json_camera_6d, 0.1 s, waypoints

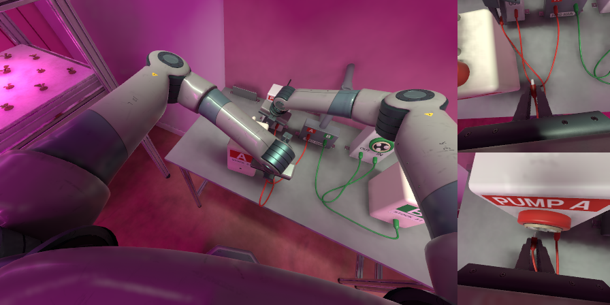R 186 -138 901, -9 24 97, 86 50 -4, 14. L 158 78 692, 15 26 95, 92 31 -23, 14. Base. Camera 728, 0 -57 -82
{"right": {"position": [0.186, -0.138, 0.901], "rotation": [0.493, -0.833, 0.251, 0.865, 0.501, -0.037], "gripper": 0.014}, "left": {"position": [0.158, 0.078, 0.692], "rotation": [0.356, -0.915, 0.193, 0.923, 0.311, -0.226], "gripper": 0.014}, "base": [0.000, 0.000, 0.000]}

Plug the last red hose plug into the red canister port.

{"right": {"position": [0.186, -0.138, 0.910], "rotation": [0.503, -0.829, 0.244, 0.859, 0.511, -0.035], "gripper": 0.000}, "left": {"position": [0.158, 0.078, 0.694], "rotation": [0.355, -0.915, 0.193, 0.924, 0.311, -0.225], "gripper": 0.000}, "base": [0.000, 0.000, 0.001]}
